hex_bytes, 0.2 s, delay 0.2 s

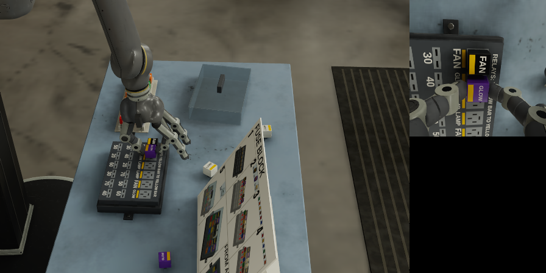R -150 1102 1277, 11 99 -1, 99 -11 -5, 21, tips 0 -24 175, 30 95 176, 0 21 177, -30 94 176. Camera 2027, 0 64 77, 100 0 0

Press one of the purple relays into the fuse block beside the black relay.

8007F884C800800800F54800800800800800800800800800800800800
